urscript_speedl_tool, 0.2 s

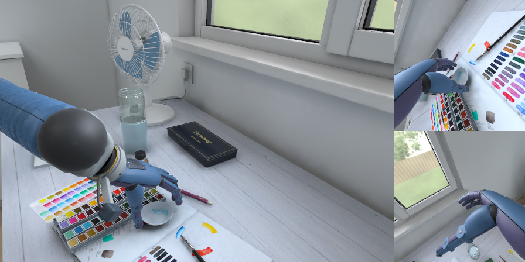R 87 -47 135, 29 45 85, 95 0 -32, 116, tips 15 -27 139, 23 111 142, 6 111 142, -11 111 137. L -105 391 398, -12 99 8, -74 -3 -68, 79, tips 18 -42 146, 25 -134 133, 5 -139 139, -15 -148 125. Camera 421, 1 44 90, 100 -2 0

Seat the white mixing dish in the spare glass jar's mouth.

speedl(in_tool([0.000, 0.000, 0.000, 0.00, 0.00, 0.00]), a=5) # right
rq_move(0) # right
set_thumb([0.000, 0.000, 0.000]) # right
set_index([0.000, 0.000, 0.000]) # right
set_middle([0.000, 0.000, 0.000]) # right
set_ring([0.000, 0.000, 0.000]) # right
speedl(in_tool([0.000, 0.000, 0.000, 0.00, 0.00, 0.00]), a=5) # left
rq_move(97) # left
set_thumb([0.001, -0.009, -0.001]) # left
set_index([-0.001, 0.026, 0.015]) # left
set_middle([0.005, 0.033, 0.015]) # left
set_ring([0.000, 0.000, 0.000]) # left
